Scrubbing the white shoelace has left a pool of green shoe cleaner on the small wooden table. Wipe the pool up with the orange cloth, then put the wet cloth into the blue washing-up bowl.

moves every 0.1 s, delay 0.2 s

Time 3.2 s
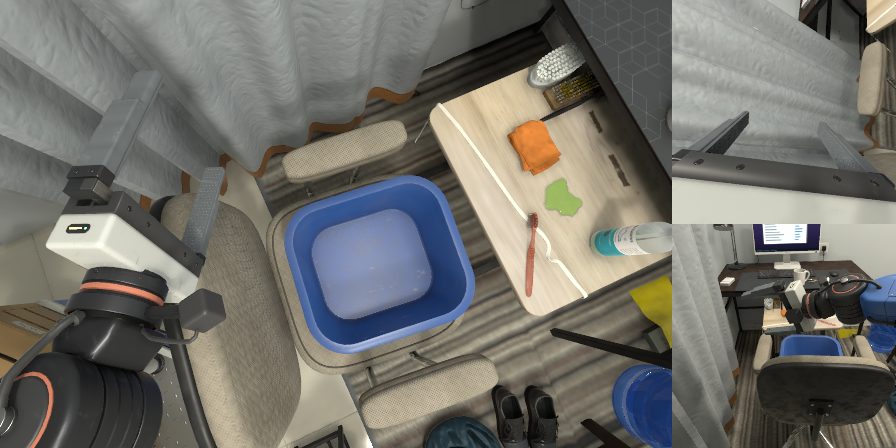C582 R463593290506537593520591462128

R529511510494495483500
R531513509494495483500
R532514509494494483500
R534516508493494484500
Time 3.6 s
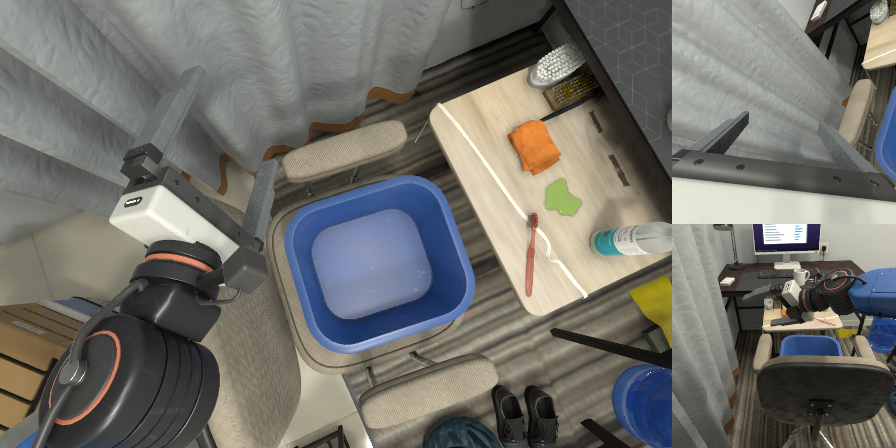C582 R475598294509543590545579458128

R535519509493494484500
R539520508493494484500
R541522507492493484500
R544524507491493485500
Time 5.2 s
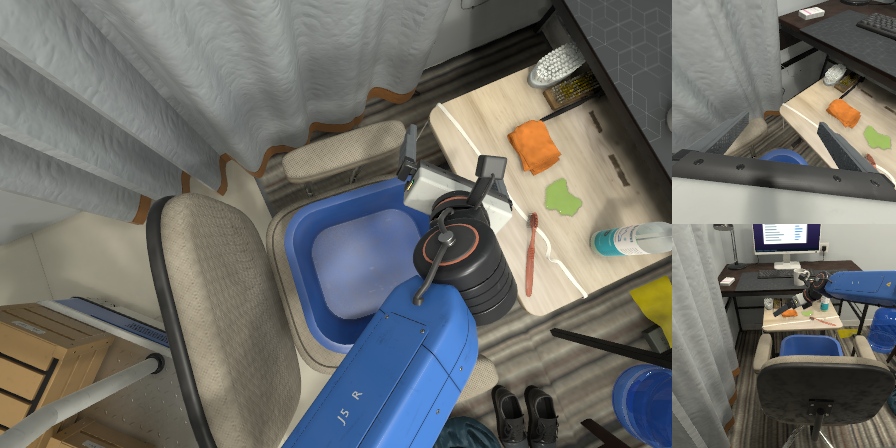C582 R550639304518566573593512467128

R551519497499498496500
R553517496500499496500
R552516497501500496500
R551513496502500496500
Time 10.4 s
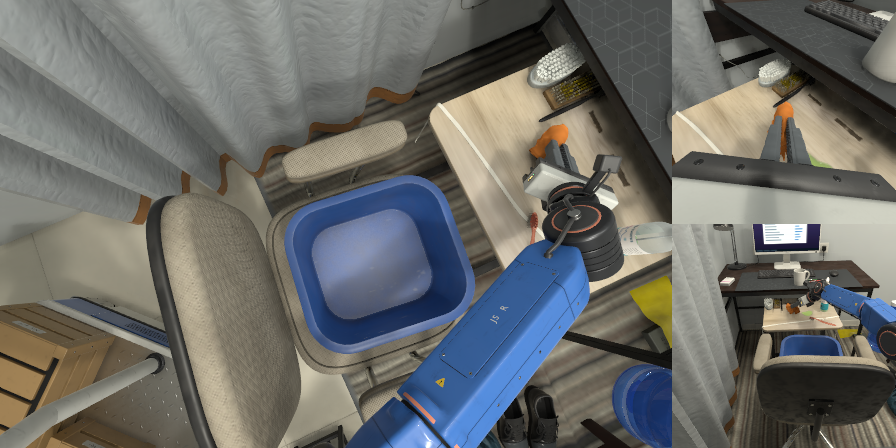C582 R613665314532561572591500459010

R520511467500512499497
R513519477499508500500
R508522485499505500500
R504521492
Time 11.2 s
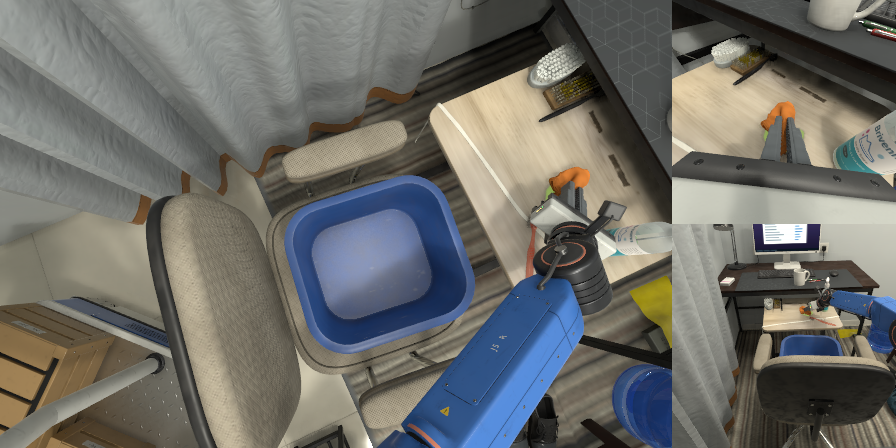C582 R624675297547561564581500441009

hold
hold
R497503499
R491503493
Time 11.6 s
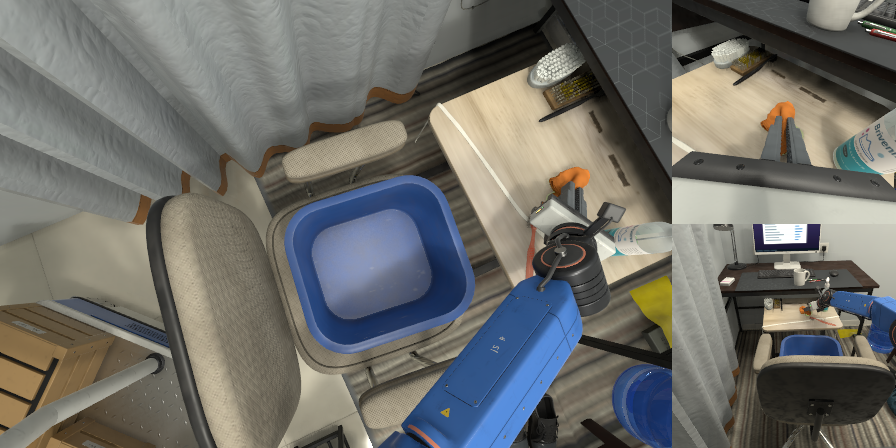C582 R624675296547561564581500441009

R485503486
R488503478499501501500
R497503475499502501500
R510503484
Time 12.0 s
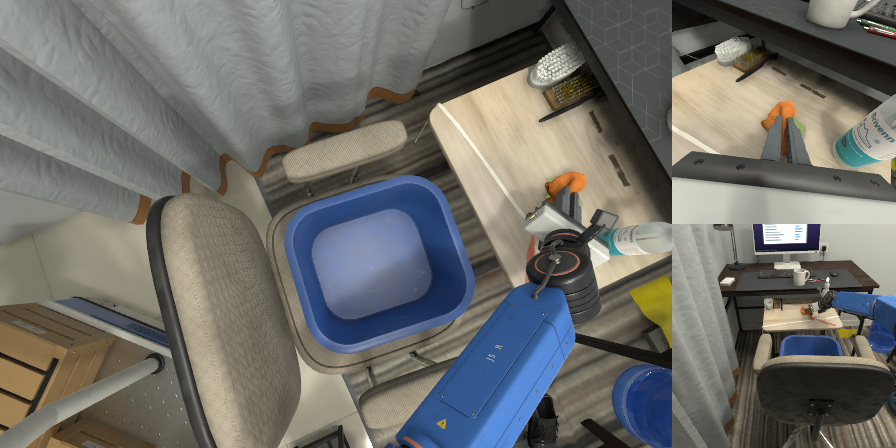C582 R622675294547560564581500441009

R519503498498501501500
R521503512
R515503521499500500500
R504502526499499499500
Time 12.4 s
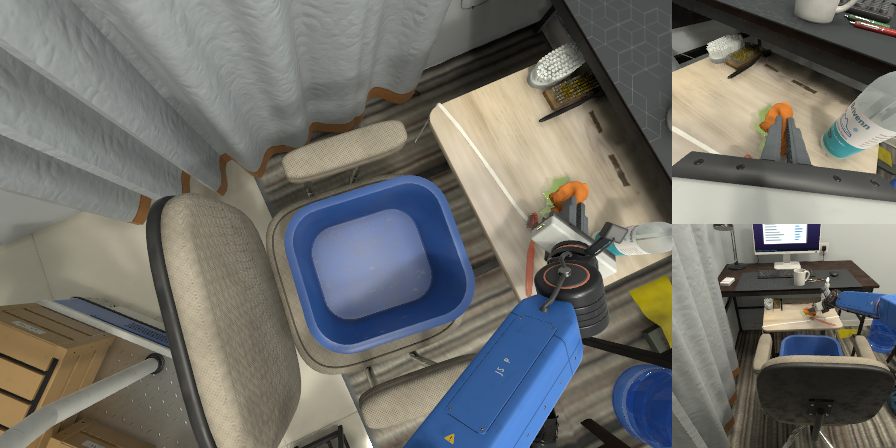C582 R626675289548561563579501439009

R493502525499498499500
R482503515500498500500
R475502501
R476502487
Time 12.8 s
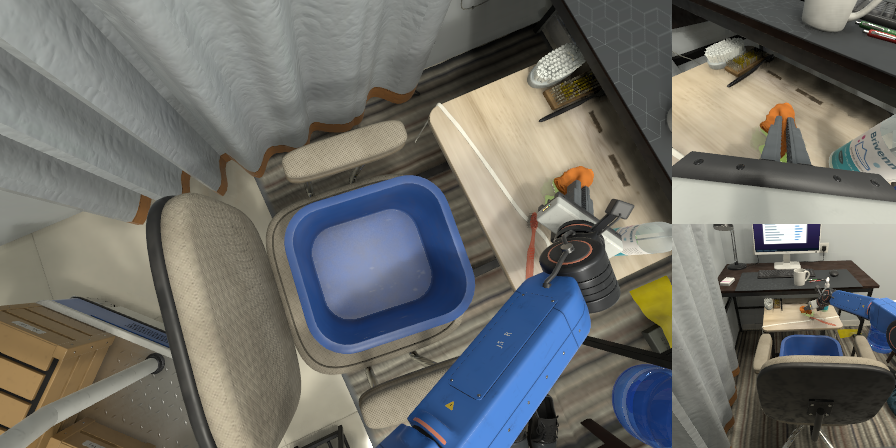C582 R627675298547561564581500441009

R480501478
R490501472499501501500
R499501471499502501500
R512502479499502501500
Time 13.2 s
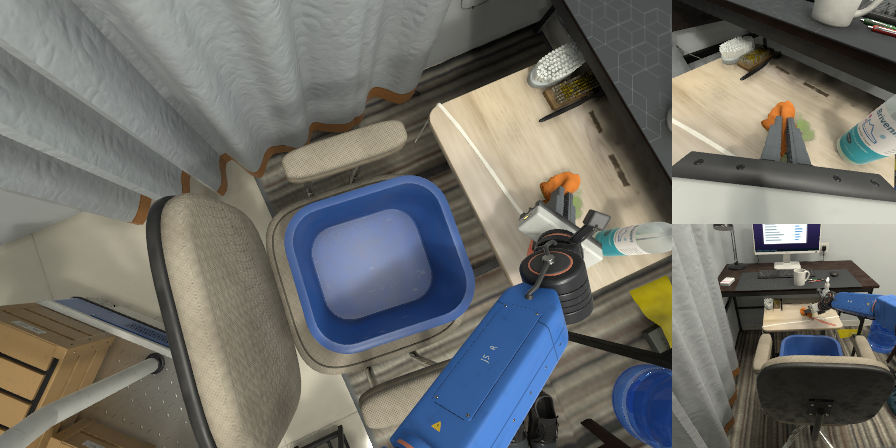C582 R619675292547560564581500441009

R521501491499502501500
R524501505
R521501516
R514501524499499499500
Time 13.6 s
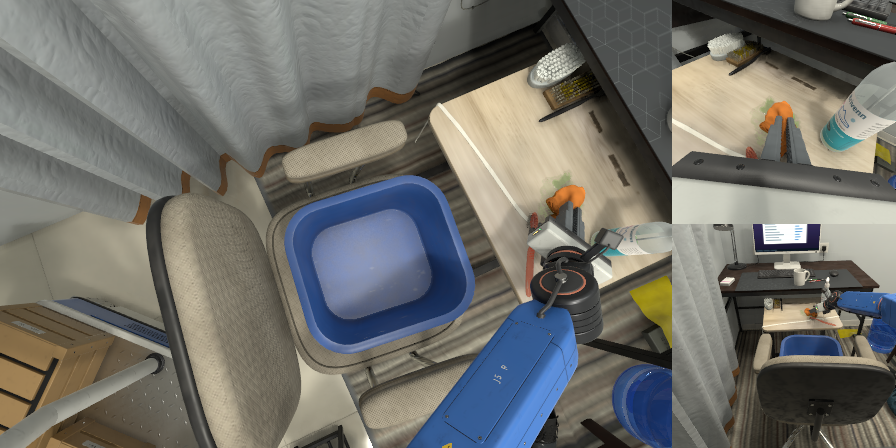C582 R624675286548561563579501439009

R506501528
R494501525500498500500
R483501520500498500500
R476500506
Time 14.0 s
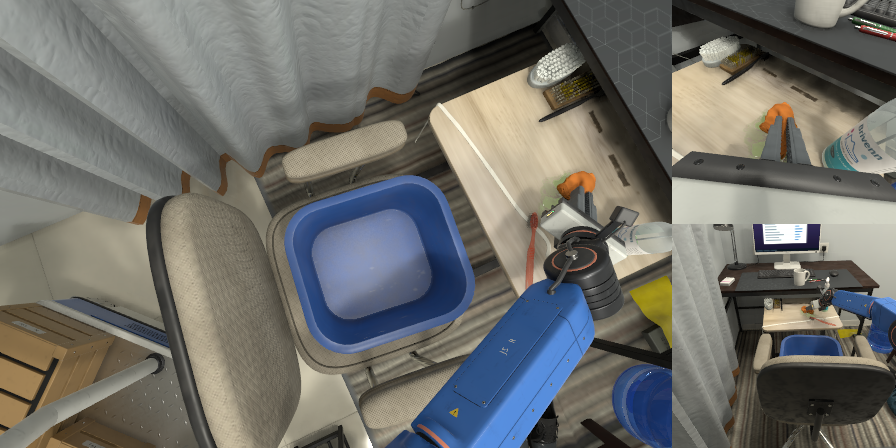C582 R629675296548562563580500440009

R474500493500499500500
R479500480
R485500474500501501500
R496500471
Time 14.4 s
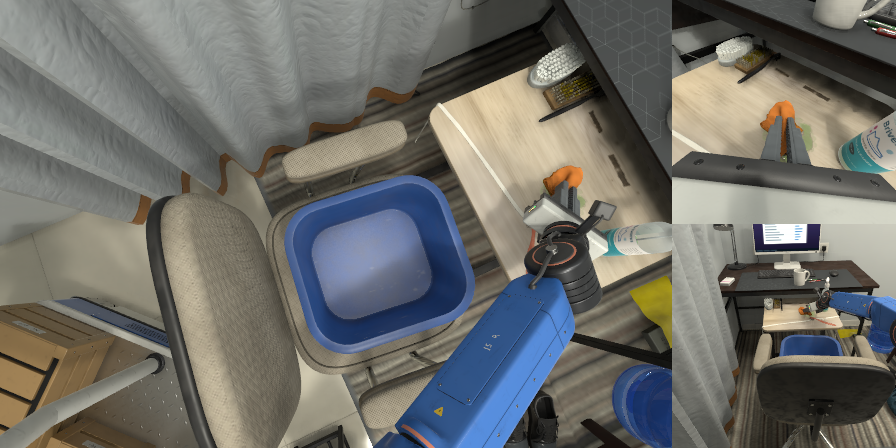C582 R622676297547561564581499441009

R506500474499502501500
R517501485499502501500
R523500499499502500500
R523501512
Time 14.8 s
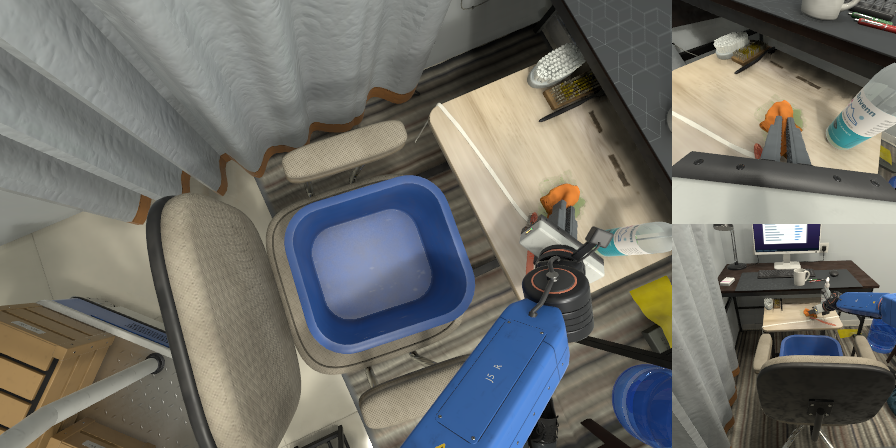C582 R620676286548561563580500440009

R517500521500500500500
R509500527500499500500
R501500528500498500500
R488500522500498500500
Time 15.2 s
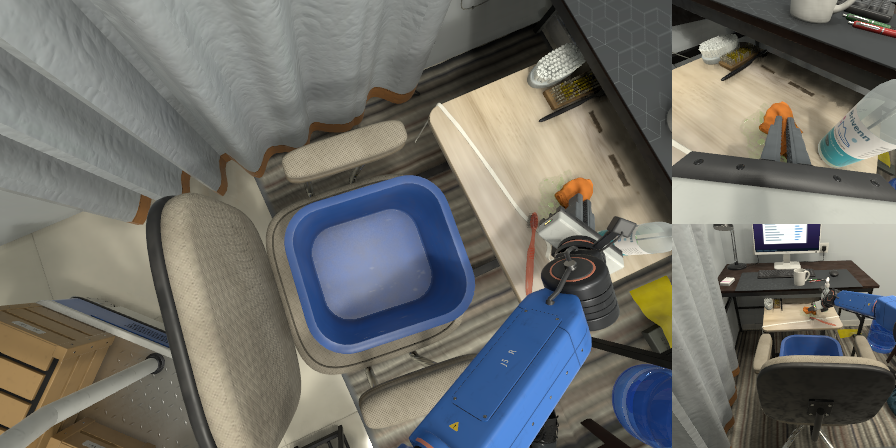C582 R629676292548561563579500439009

R478500512500498500500
R473500499
R477500486
R483500476
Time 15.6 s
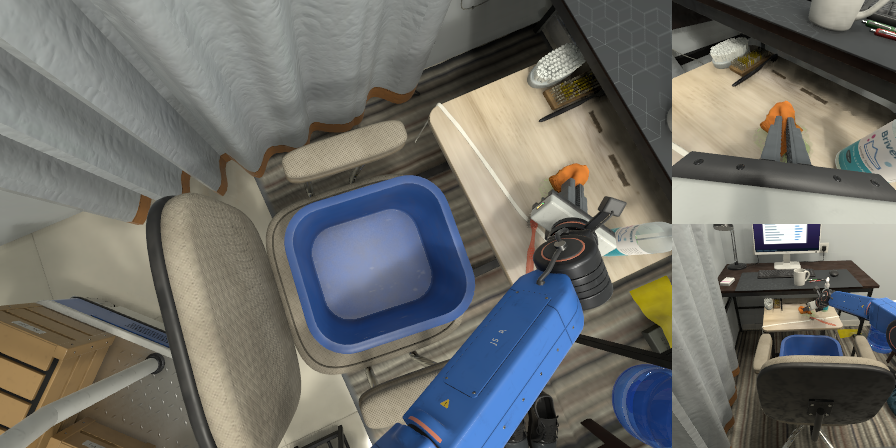C582 R624676298547561564581500441009

R490500472500501501500
R502500473499502501500
R512500479499502501500
R520500492499502500500
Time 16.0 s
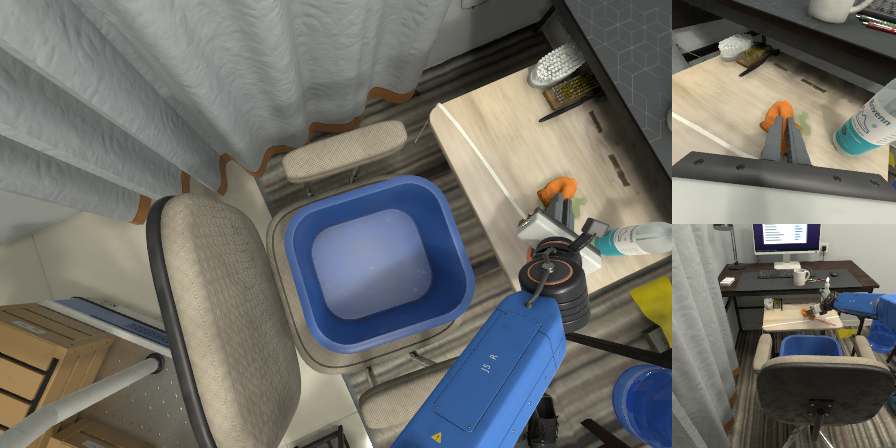C582 R619676289547561564580500440009

R523500505
R520501518
R514500524500500500500
R504500528500499500500
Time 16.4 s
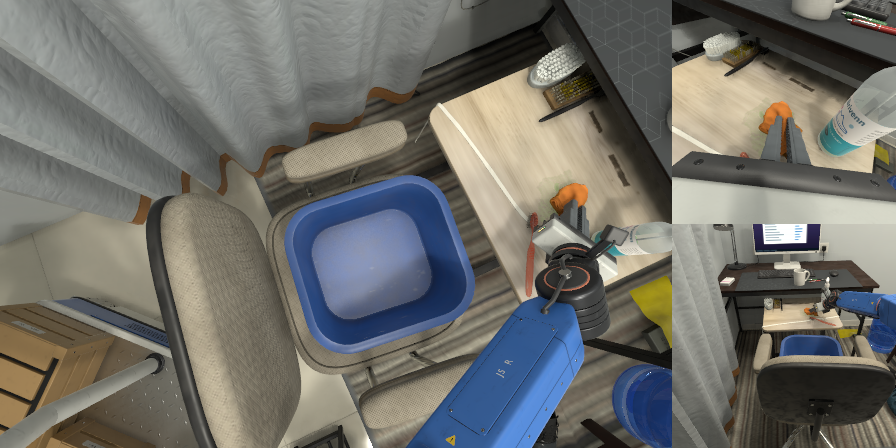C582 R627676288548561563579500439009

R495500527500498500500
R483500518500498500500
R475500504500498500500
R474500491
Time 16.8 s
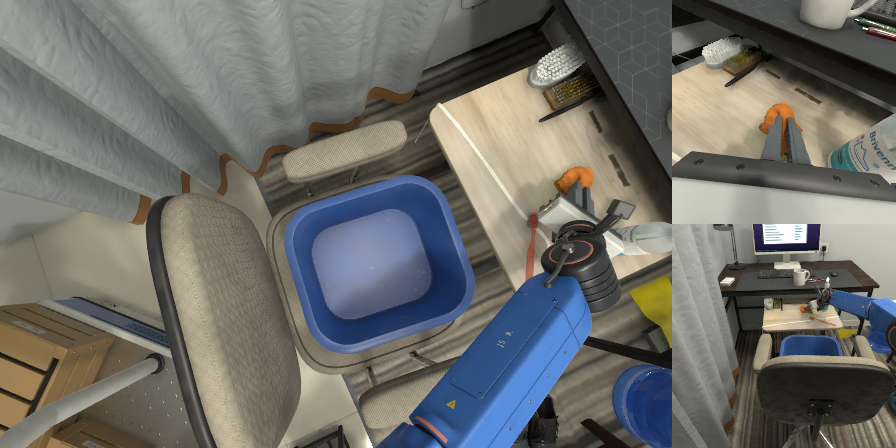C582 R628676298547562563580500440009

R479500480
R486500474500501501500
R494500471500502501500
R503500476499502501500
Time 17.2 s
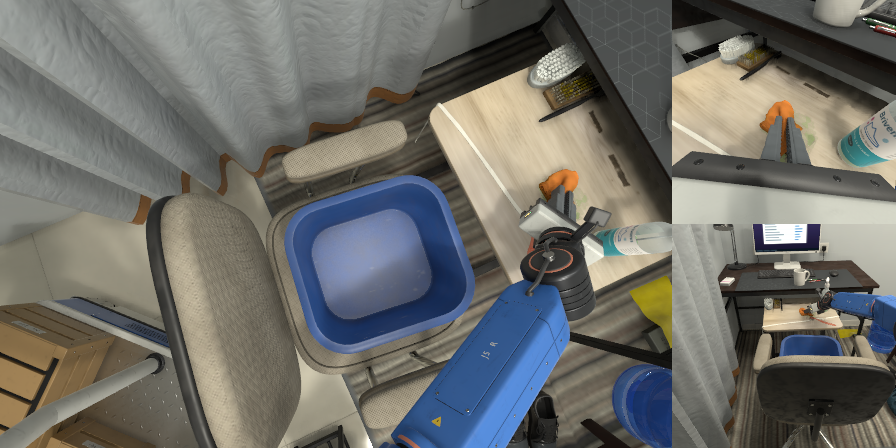C582 R619676293547561564581500441009

R509500483
R507500491499501500500
hold
hold
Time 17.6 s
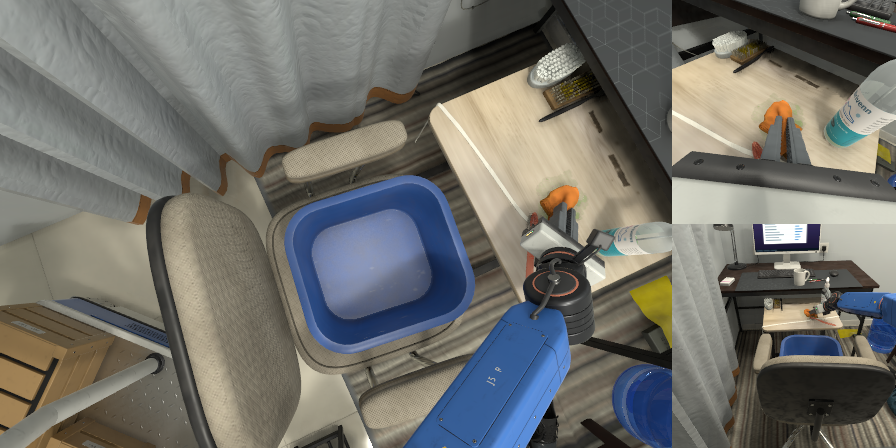C582 R621676285548561563580500440009

hold
R510500502
R519500506499501500500
R521500514
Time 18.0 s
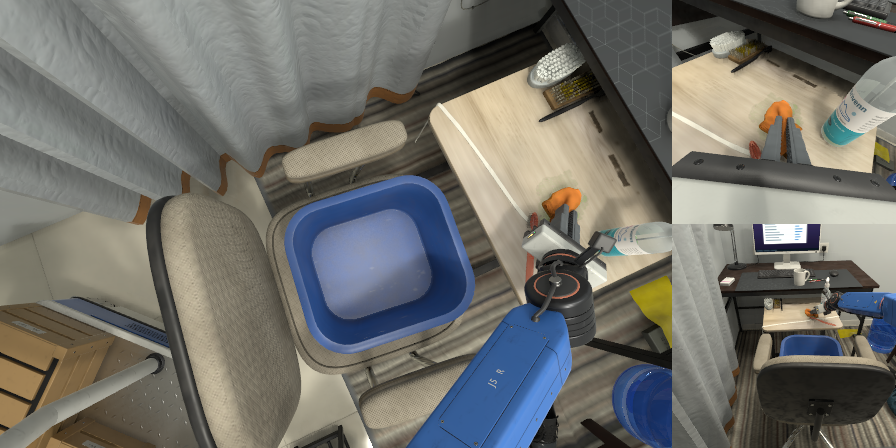C582 R621676285548561563579500439009

R516500521500500500500
R509500527500499500500
R500500528500498500500
R488500522500498500500
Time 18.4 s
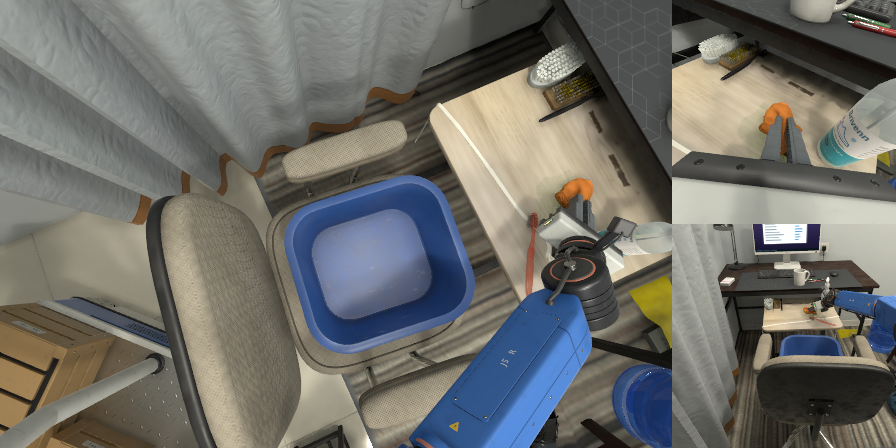C582 R629676291548561562579500439009

R479500512500498500500
R475500499
R477500486
R481500476
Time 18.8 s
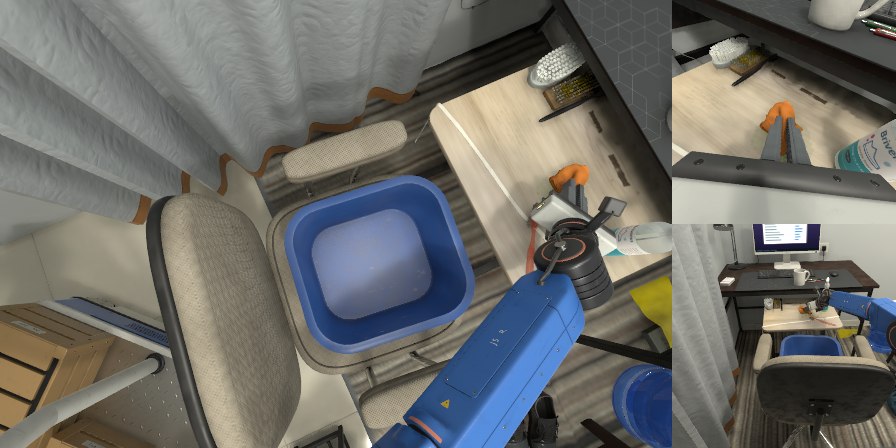C582 R625676298547562563581500441009

R486500472500501501500
R490500470500502501500
R494500470499502501500
R501500471499502501500
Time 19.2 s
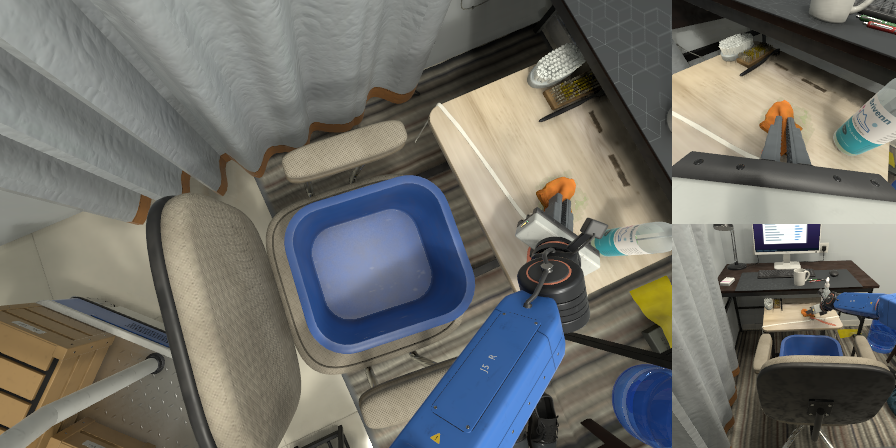C582 R618676289547561564580500440009

R508500475499502500500
R516500489499502500500
R520500506
R518501519
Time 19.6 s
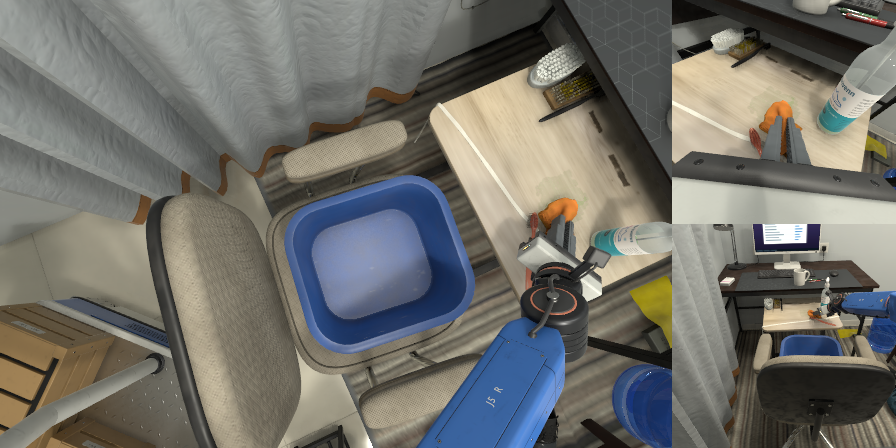C582 R620676278549561563579500438009

R514500525499499500500
R510500529
R507500530500499500500
R502500531501498500500
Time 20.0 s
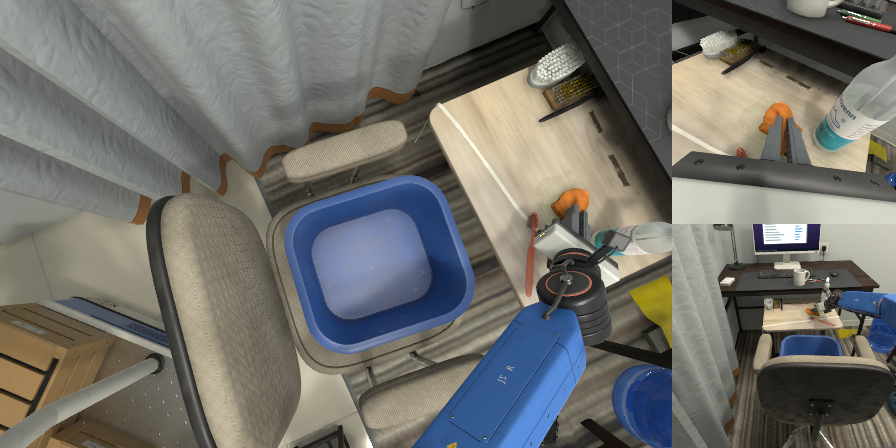C582 R627676286549562562579500438009

R496500528501498500500
R486500518500498500500
R478500507500498500500
R477500492
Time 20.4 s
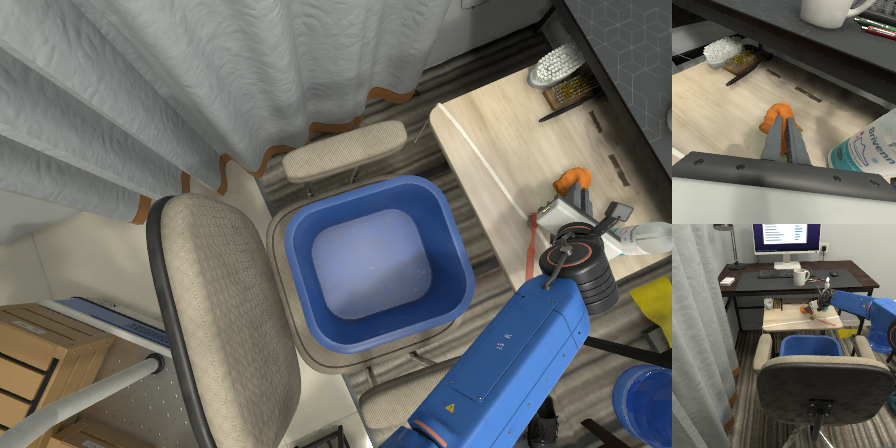C582 R627676297547562563580500440009

R481500480
R485500473500501501500
R488500471
R492500470499502501500
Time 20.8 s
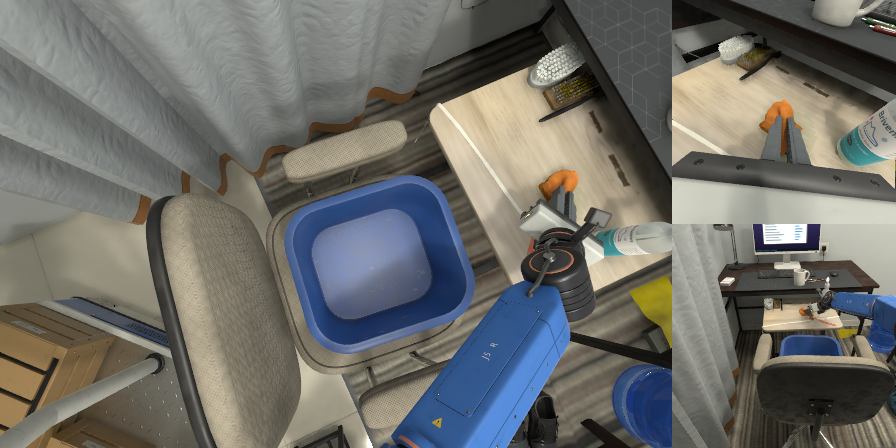C582 R620676294547561564581500441009

R497500470499502500500
R506500475499502500500
R515500482499502501500
R519501498
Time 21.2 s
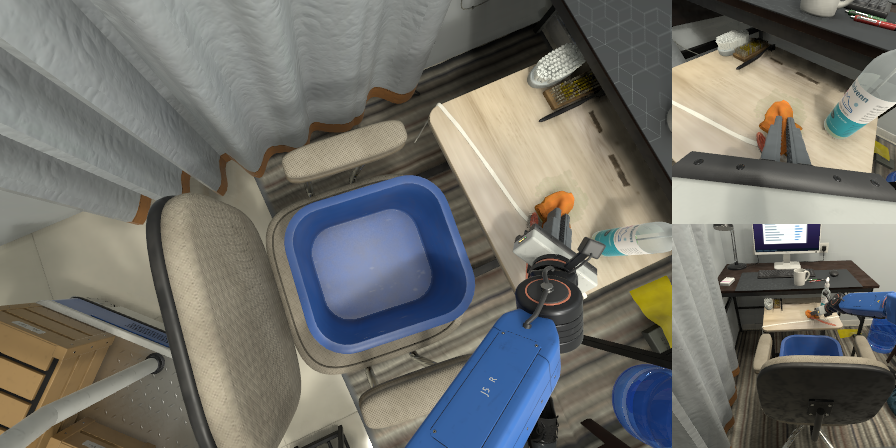C582 R617676281549560563579500439009

R518500513
R515500523
R512500527500499500500
R508500530
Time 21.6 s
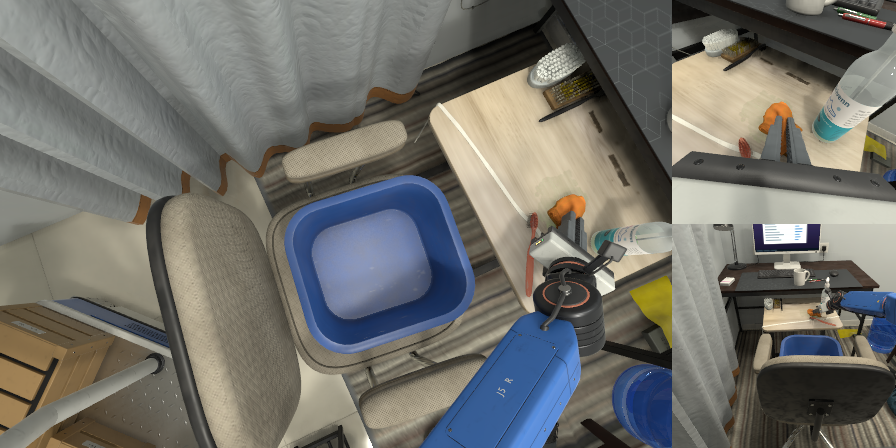C582 R625676282549562562579500438009

R504500531500498499500
R497500531500498499500
R491500526500498500500
R483500512500498500500
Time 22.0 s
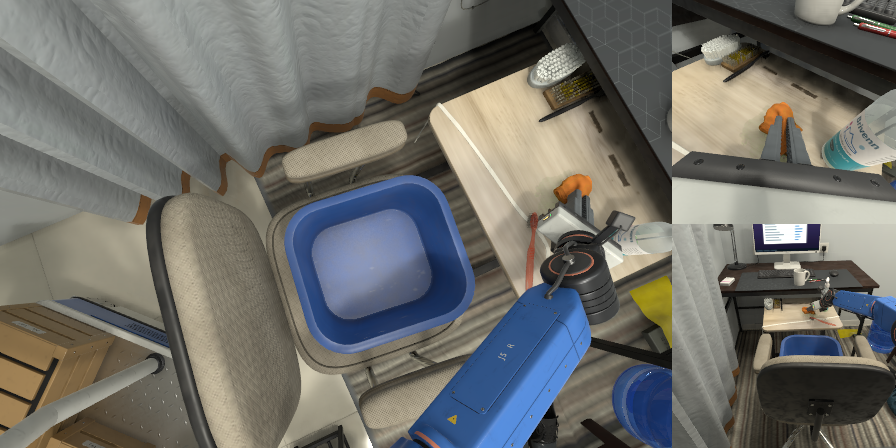C582 R628676294548562563580500440009

R478498496
R479488489
R483476490
R485462493
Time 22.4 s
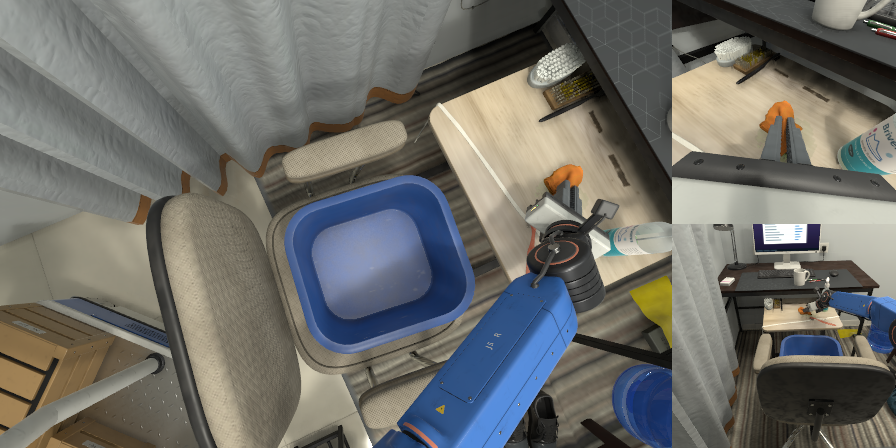C582 R623676297547561564581499441009

R482454497500498501500
R470457500499495501500
R458465501498492501500
R449472501498489501500
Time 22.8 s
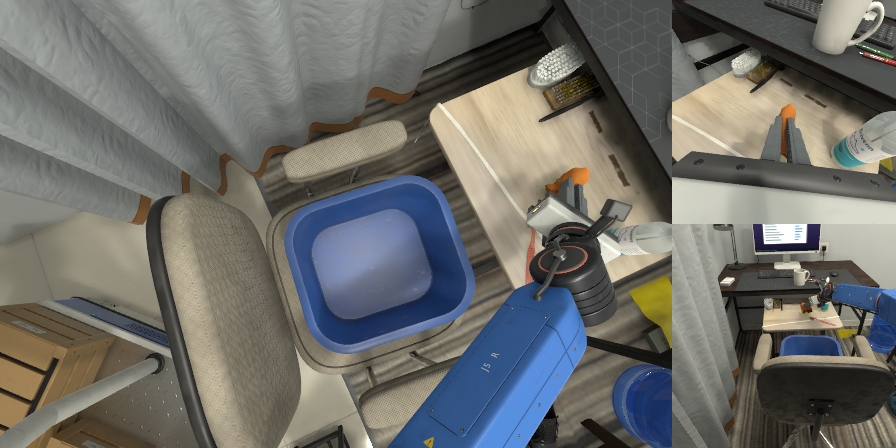C582 R614660295545561565582500443009

R446478500498488501500
R448482500498488501500
R453483501498489502500
R465487500499492501500
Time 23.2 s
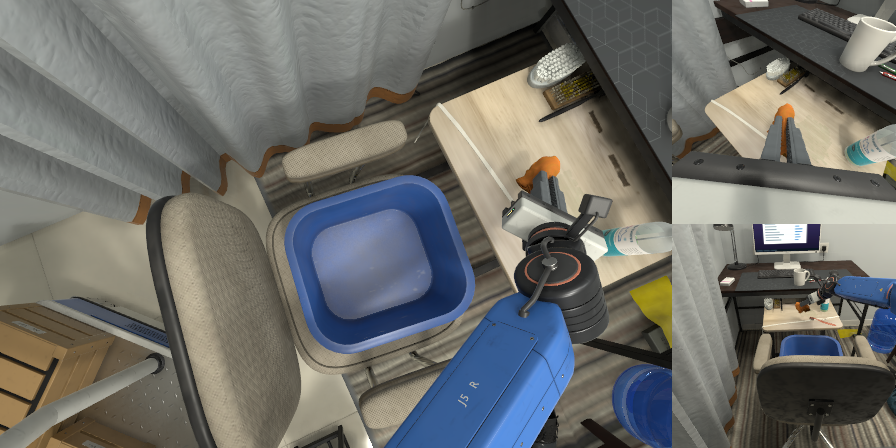C582 R593650295534564569590499456009

R475490500499494501500
R487495500
hold
hold
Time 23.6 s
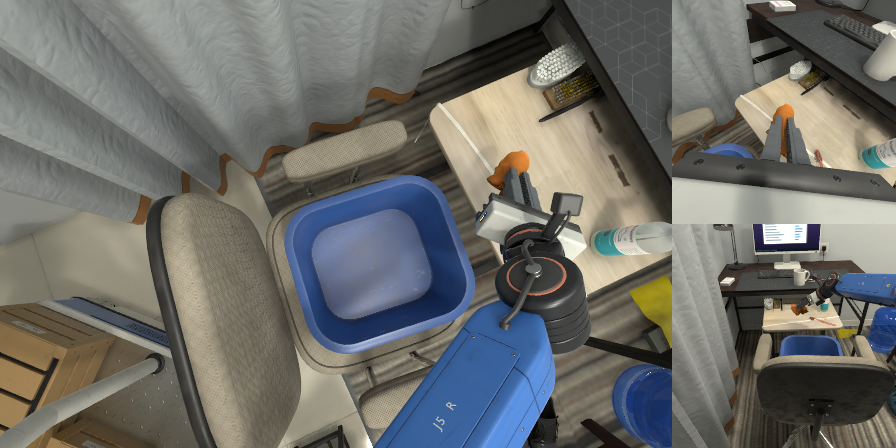C582 R580646295526565571594500465009

hold
hold
hold
R489502496499497500500
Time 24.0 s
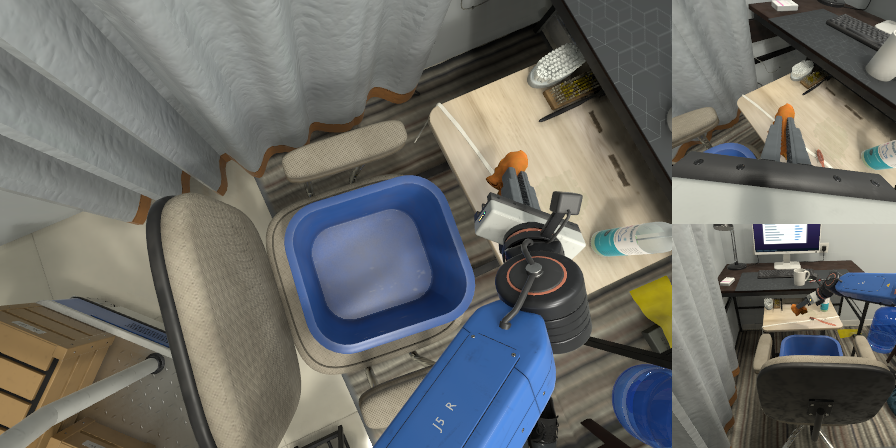C582 R580646295526566571594500466009

R478508491498494500500
R466514486497491500500
R458520483496489501500
R452523482495488501500
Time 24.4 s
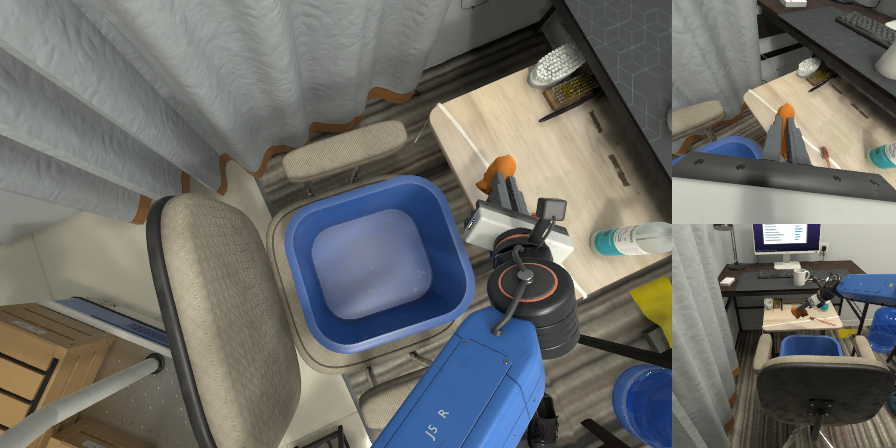C582 R574649292522567571596499471009

R451526481495487501500
R453530481495487501500
R457535482495488501500
R462540485496490501500
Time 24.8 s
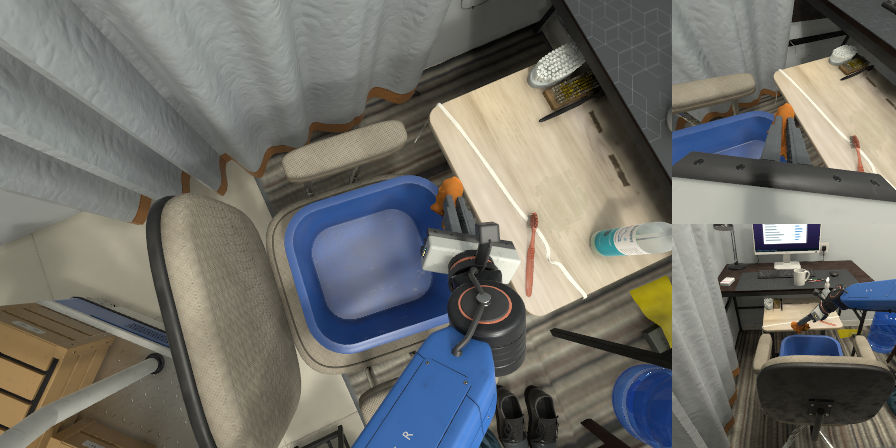C582 R555661284510571569599498488009

R467545487497492501500
R474549490497493501500
R480551492497494501500
R483551492498496501500
